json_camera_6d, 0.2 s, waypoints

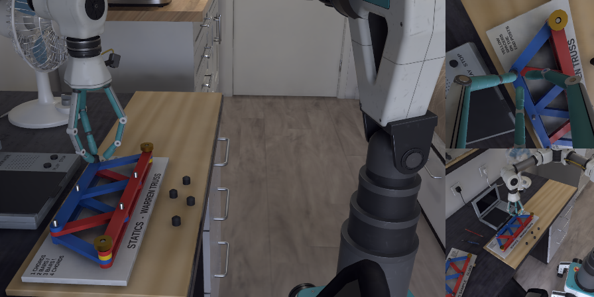R -252 10 959, -1 89 45, 56 38 -73, 20, tips 0 -14 197, 16 9 199, -15 9 199. Base. Camera 513, 0 -90 -44
{"arm": {"position": [-0.252, 0.010, 0.959], "rotation": [0.826, -0.242, 0.510, 0.564, 0.377, -0.735], "gripper": 0.020, "thumb": [0.000, -0.014, 0.197], "index": [0.016, 0.009, 0.199], "middle": [-0.015, 0.009, 0.199]}, "base": [0.000, 0.000, 0.000]}

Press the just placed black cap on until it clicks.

{"arm": {"position": [-0.251, 0.022, 0.964], "rotation": [0.824, -0.249, 0.508, 0.566, 0.364, -0.739], "gripper": 0.026, "thumb": [0.000, -0.024, 0.202], "index": [0.016, 0.009, 0.199], "middle": [-0.015, 0.009, 0.199]}, "base": [0.000, 0.000, 0.000]}
